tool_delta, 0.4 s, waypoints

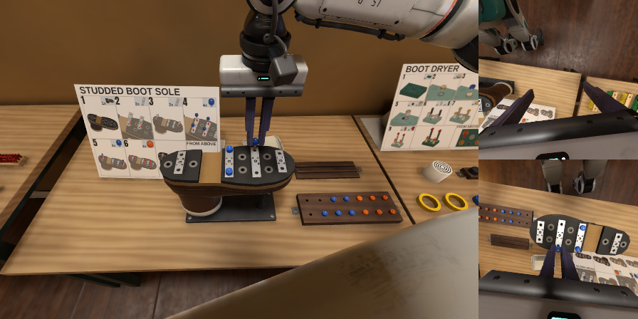R 35 309 299, 0 100 0, -100 0 -2, 13. L -453 216 88, 0 100 0, -95 0 -31, 128. Base. Head -18 52. Camera 1304, 0 79 62, 100 0 0

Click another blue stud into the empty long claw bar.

R499500522500500500487 L500500500 B500500500 E500500
